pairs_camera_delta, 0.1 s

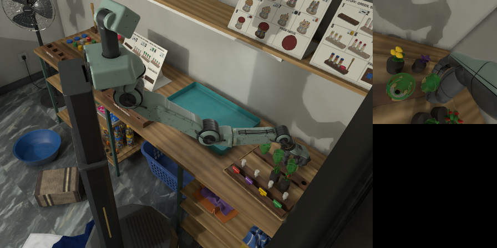R 552 201 1726, -4 74 68, 99 -4 10, 61, tips 20 16 149, 31 96 150, 8 96 150, -13 48 80. Base. Camera 1400, 3 -74 -68

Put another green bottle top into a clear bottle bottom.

position x=-1 y=+4 z=+3 rotation rx=+0.0 ry=+0.2 rz=-0.2 grip=-7 thumb thumb_x=+0 thumb_y=+1 thumb_z=+0 index index_x=+0 index_y=-1 index_z=+0 middle middle_x=+0 middle_y=-1 middle_z=+0 ring ring_x=+0 ring_y=+0 ring_z=+0 | base forward=+0 left=+0 turn_left=+0.0
